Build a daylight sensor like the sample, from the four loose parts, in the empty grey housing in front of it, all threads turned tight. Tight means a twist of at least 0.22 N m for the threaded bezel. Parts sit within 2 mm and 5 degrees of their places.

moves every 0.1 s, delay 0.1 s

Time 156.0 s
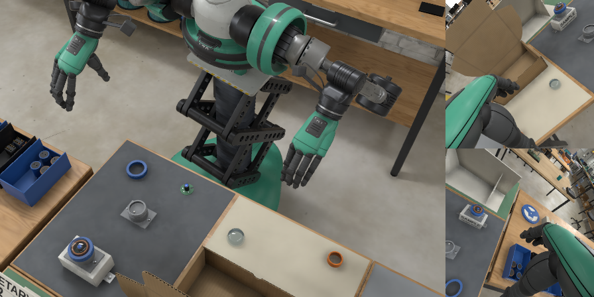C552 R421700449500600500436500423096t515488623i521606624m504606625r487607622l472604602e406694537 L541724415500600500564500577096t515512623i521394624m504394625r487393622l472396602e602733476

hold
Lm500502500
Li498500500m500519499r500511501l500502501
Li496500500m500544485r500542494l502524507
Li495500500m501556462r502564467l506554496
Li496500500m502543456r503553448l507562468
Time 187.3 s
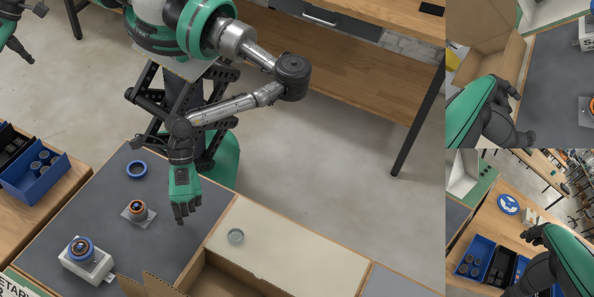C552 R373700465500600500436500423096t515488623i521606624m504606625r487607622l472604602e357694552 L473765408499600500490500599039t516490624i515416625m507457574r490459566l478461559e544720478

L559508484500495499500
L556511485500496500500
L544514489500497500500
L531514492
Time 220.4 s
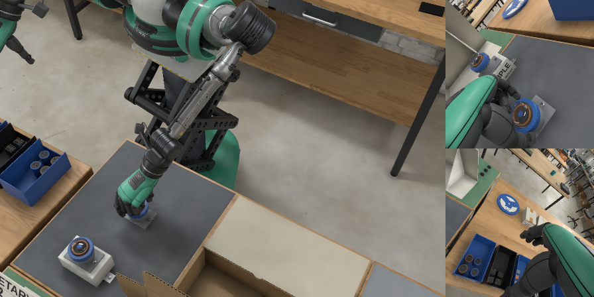C552 R373701465500600500436500423096t515488623i521606624m504606625r487607622l472604602e357694552 L440774417499600500579501562042t515492624i515415625m506456574r490459566l478460559e512675476

L500499500499489499500l501501501
L500499500499489500500e478486507
L500500501500489500500e490492504
L501500500500488500500e499498501
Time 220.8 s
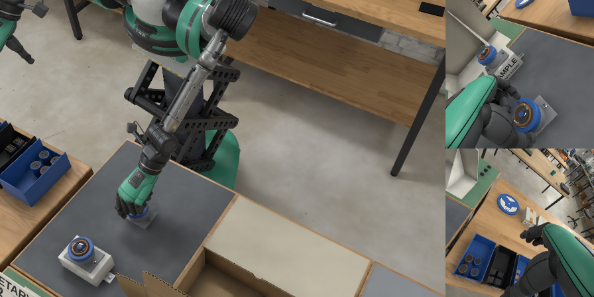C552 R372700465500600500436500423096t515488623i521606624m504606625r487607622l472604602e357694552 L440774418500600500569500573042t515492624i515415625m506456574r490459566l479461560e504670478

L501499499500488500500e498499501
L500499499500483500500e499500500
L499500500500475500500e508507495
L499500500499469501500e515516489
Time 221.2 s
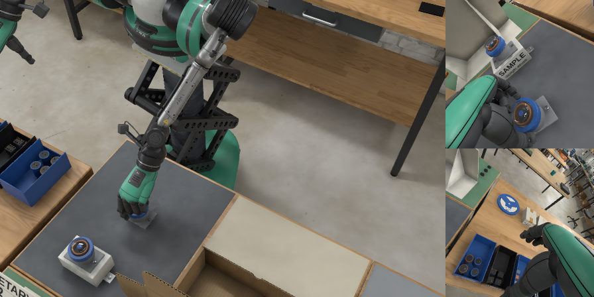C552 R372700465500600500436500423096t515488623i521606624m504606625r487607622l472604602e357694552 L440774418500600501550499587042t515492624i515415625m506456574r490459566l479461560e505671478

L500499500499467501500e514520486
L500500499499458501500e505526481
L500500500500447501500e493532475
L500501501500440501500e482537472
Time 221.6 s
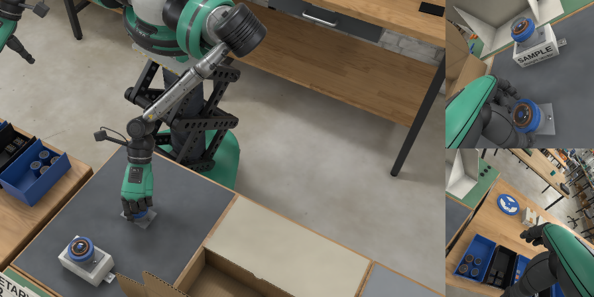C552 R373701465500600500436500423096t515488623i521606624m504606625r487607622l472604602e357694552 L440774418499600499494500600042t515492624i515415625m506456574r490459566l479461560e507681470

L501500501501439500500e471534475
L502502501501441500500e462525482
L500501502501444500500
L499501502501460500500
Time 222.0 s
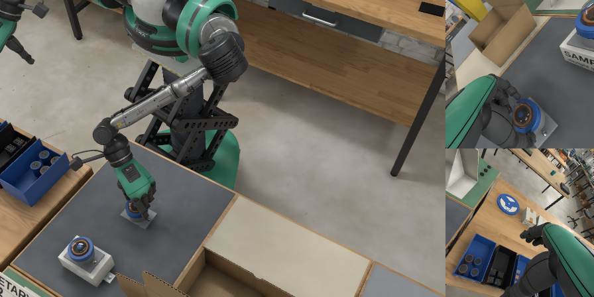C552 R372701465500600500436500423096t515488623i521606624m504606625r487607622l472604602e357694552 L441775417499600499429500570042t515492624i515415625m506456574r490459566l479461560e498690464

L498500502501481500500
hold
hold
hold
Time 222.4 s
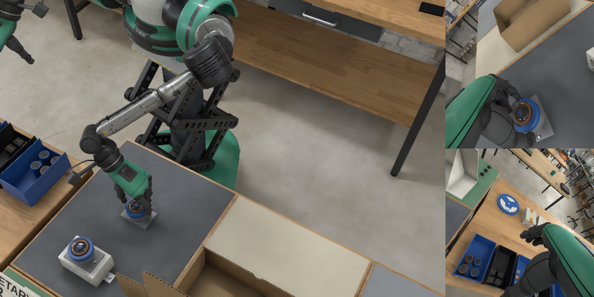C552 R373700465500600500436500423096t515488623i521606624m504606625r487607622l472604602e357694552 L440775418499600500413500549042t515492624i515415625m506456574r490459566l479461560e490692463

L501501500500501500500t500496500i500504500
L501501500500503500500t500495500i500505500
L501500500500507499500
L500500501500514499500t500496500i500505500
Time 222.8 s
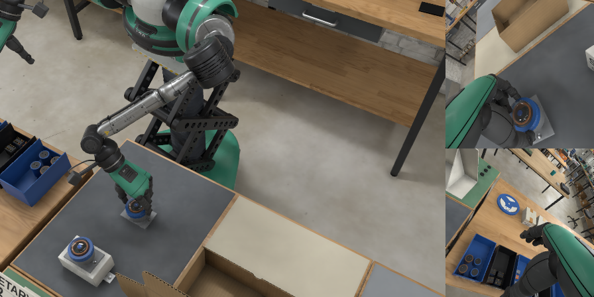C552 R372701465500600500436500423096t515488623i521606624m504606625r487607622l472604602e357694552 L440775418500600500414500552037t515489624i515418625m506456574r490459566l479461560e490692463

L500500500500526500500t500497500i500504500
L500499500500538500500t500491499i501510499m500500498r500500498l500500498
L500499500500550500500t500484498i502516498m500500497r500500497
L500500500501559499500t500483498i502517498m500500497l501500497
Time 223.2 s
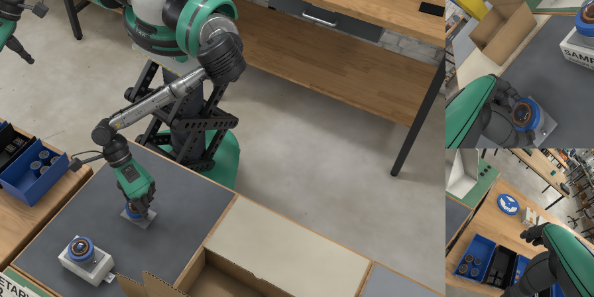C552 R372701465500600500436500423096t515488623i521606624m504606625r487607622l472604602e357694552 L440775418500600500442500582035t515488624i515420625m506456573r490459565l479461559e498690463

L500500500501563499500t501481498i502518498m500500497r500500497l501499497
L500500500500562500500i502518497m500500497r500500497
L500500500500556500500m500500497l500500498
L500500500500550500500m500500497r500500497l500500498
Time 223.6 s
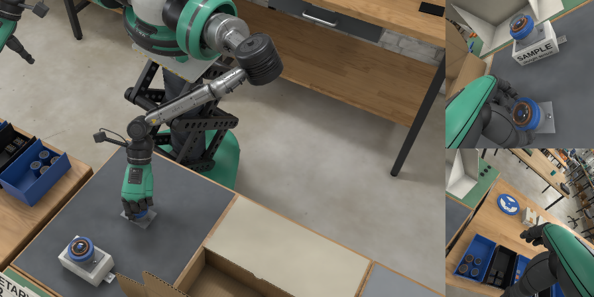C552 R373700465500600500436500423096t515488623i521606624m504606625r487607622l472604602e357694552 L440775418501600500523500597034t515488624i515420625m506456569r490459561l479460555e520694467

L500500500501545500500
L500500500501542501500m500500497r500499497l500499498
L501500500501539501500
L501500500501538500500m500500497r500499498l500499498
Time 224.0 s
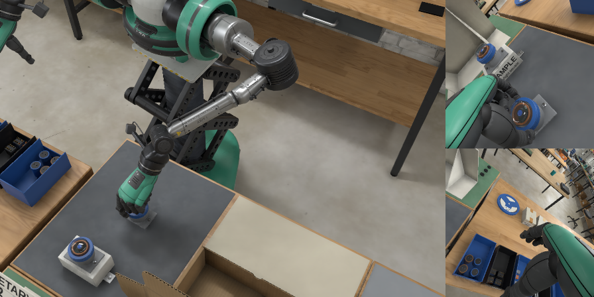C552 R372700465500600500436500423096t515488623i521606624m504606625r487607622l472604602e357694552 L440774418500600500580500561034t515488624i515420625m506456566r490459558l479460553e532703471

L501500500500539500500
L501500500500540500500m500499498r499499498
L501500500501541500500
L501500500501546499500
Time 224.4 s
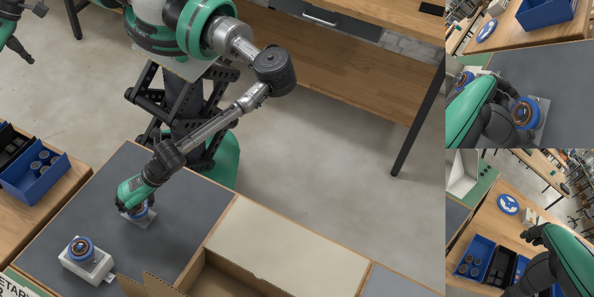C552 R372700465500600500436500423096t515488623i521606624m504606625r487607622l472604602e357694552 L440774417500600500598500518034t516487624i515420625m506456563r490458556l478459552e530706469

L501500500500553499500
L501499500500558500500
L501499500499561501500t499483497r500499500l500499499
L502500501496562504500
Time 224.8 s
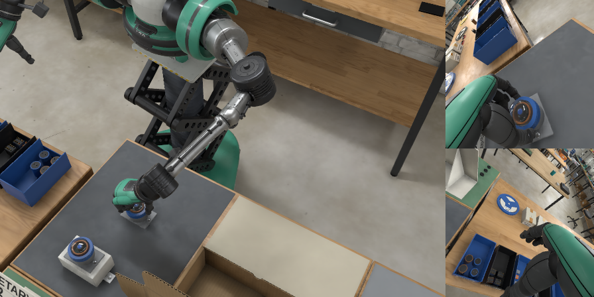C552 R372700465500600500436500423096t515488623i521606624m504606625r487607622l472604602e357694552 L440774417499600499585500448034t516486625i515419625m506455563r490458556l478459551e517707463

L503500502492562511500
L504500501493561515500
L505500499496561515500e458503495
L503500499499549511500e459499498
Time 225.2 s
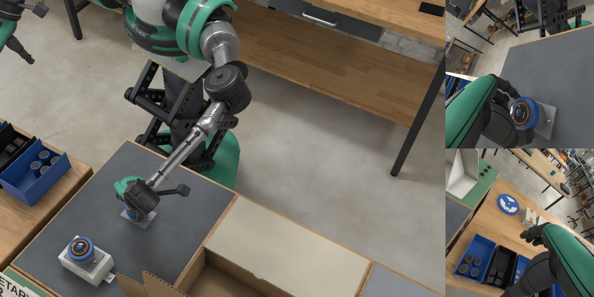C552 R373700465500600500436500423096t515488623i521606624m504606625r487607622l472604602e357694552 L441775417477597499507501400034t514486624i515419625m506455563r490457556l478458551e497710458

L501499500499527505500
hold
hold
hold
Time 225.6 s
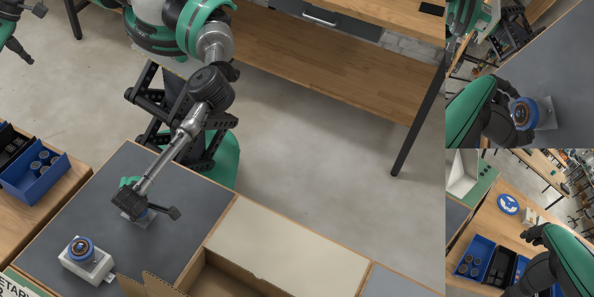C552 R372701465500600500436500423096t515488623i521606624m504606625r487607622l472604602e357694552 L441775417472596505483500401035t515487624i515420625m506455563r490457556l478458551e491710458

L500499500500498499500t500487499i501515499
L500498500500496499500t500495500i500505500
L500498501500490499500t500501500i500499500
L500499501500483498500t500501500i500499500
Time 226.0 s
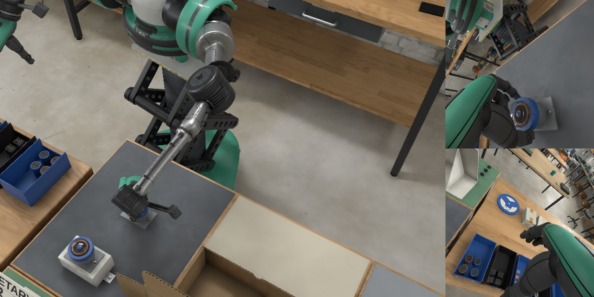C552 R372701465500600500436500423096t515488623i521606624m504606625r487607622l472604602e357694552 L440775418474596503489500401036t515488624i515419625m506455563r490457556l478458551e492709458

L499499501500470493500t500502500i500498500
L498498501501459487500t500502500i500498500
L497498501505449484500t500503500i500496500
Re500500500 L497498500508443485500e523488506
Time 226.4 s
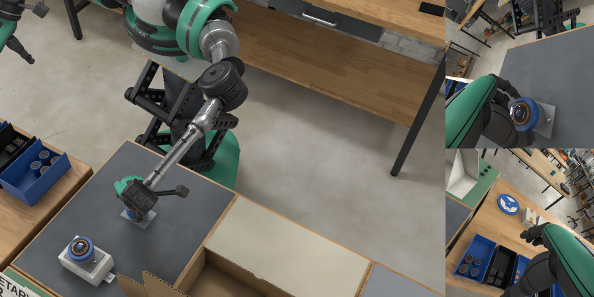C552 R372700465500600500436500423096t515488623i521606624m504606625r487607622l472604602e357694552 L440774417490599495541500409040t514491624i515416625m506455563r490457556l478458551e501706459

L498499499507439491500i500499500m500501503r500501502l500501502
L499499499503438496500t501501500m500501507r500503504l500501503
L501500501501437500500m500502508r500502506l501502506
L500500502499437501500m500500507r500501504l501501504e546484524
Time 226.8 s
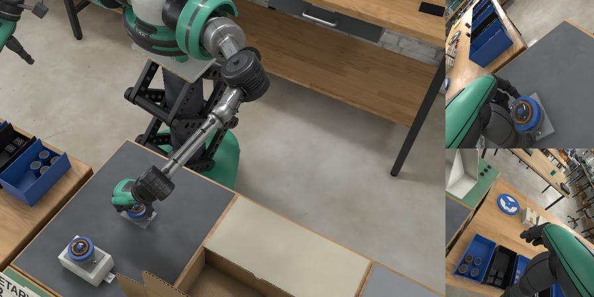C552 R372701465500600500436500423096t515488623i521606624m504606625r487607622l472604602e357694552 L440774417502600500592498461042t515492624i515414625m506456568r490459559l478459553e512702462

L498500502499441502500m500500505r500500502e528471524
L496499502498445501500r500500502l500500502
L499498501499457501500r500500502
L501497499499472500500r500500502
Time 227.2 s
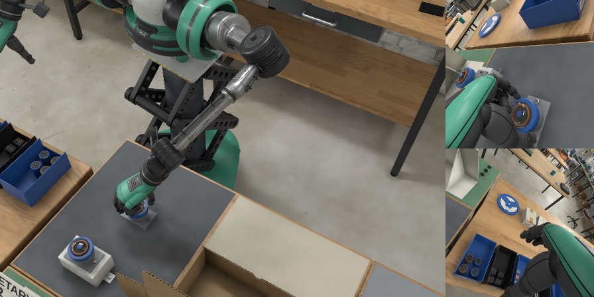C552 R373700465500600500436500423096t515488623i521606624m504606625r487607622l472604602e357694552 L440774418501600501592499539042t515492624i515414625m506457574r490460563l478460557e523691470

L502499499499483500500r500500502l500500502
L501500499499487500500r500500502
L501500500499488500500r500500502
L500499500499488499500l501501501e474480508
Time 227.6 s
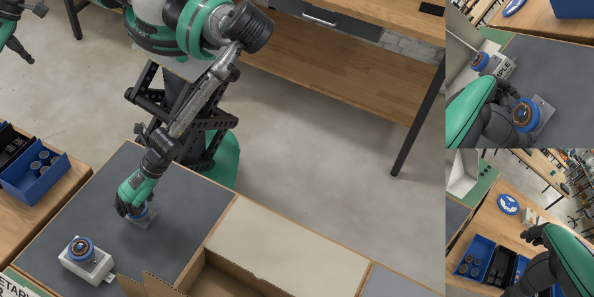C552 R373700465500600500436500423096t515488623i521606624m504606625r487607622l472604602e357694552 L440774417500600500579500561042t515492624i515414625m506457574r490460565l478460559e513677475

L500499500500488499500
L500499501500488500500e483489506
L501500500500488500500e494496503
L501499499499488500500e499499501
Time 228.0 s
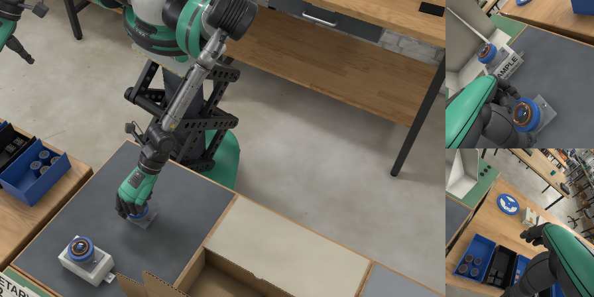C552 R372701465500600500436500423096t515488623i521606624m504606625r487607622l472604602e357694552 L440774418501600500567499574042t515492624i515414625m506457574r490460566l479461560e504670478

L500499499499485500500e497498501
L499499500499478500500e501502498
L499500500499472501500e509511492
L499500500499469501500e512516488
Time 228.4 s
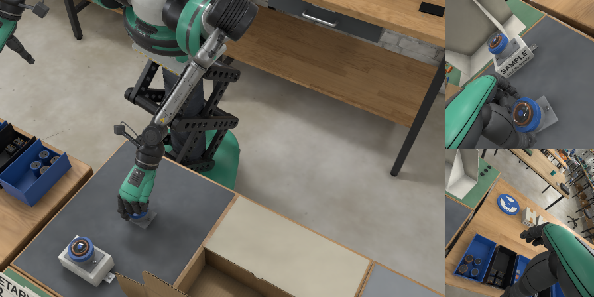C552 R372700465500600500436500423096t515488623i521606624m504606625r487607622l472604602e357694552 L440774418501600500544499590042t515492624i515414625m506457574r490460566l479461560e505671477

L500500499500465501500e508520485
L500500500500454501500e499528478
L501501500500445500500e490534474
L501500501499446500500e483535475
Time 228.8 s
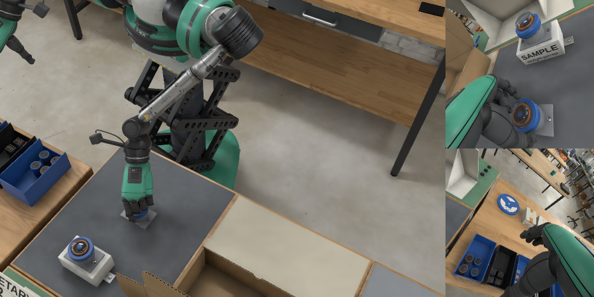C552 R373700465500600500436500423096t515488623i521606624m504606625r487607622l472604602e357694552 L440774418500600500494500600042t515492624i515414625m506457574r490460566l479461560e507678472

L501501502500454500500e481532479
L501501501500466500500e483523486
L501501501500477500500
L500501501500489499500
